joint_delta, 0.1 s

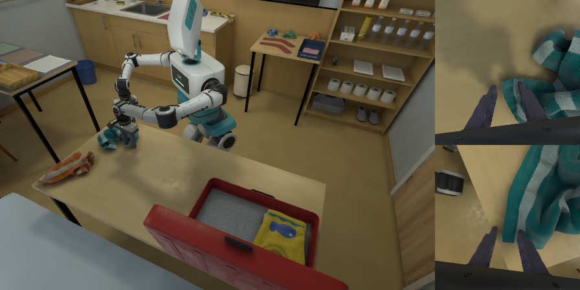R joints 78 49 -86 113 78 -87 -31, 430 -201 18, 7 1 -100, 99 9 7, 42. L joints 92 13 -102 80 93 -76 -83, 497 18 20, 3 -4 -100, 50 -86 5, 45. Torso joints 264. Base. Camera 646 1109 968, -42 -60 -69, -84 55 3

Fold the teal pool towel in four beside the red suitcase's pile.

R498500499500498502501500 L497501501501497501501500 B500500500
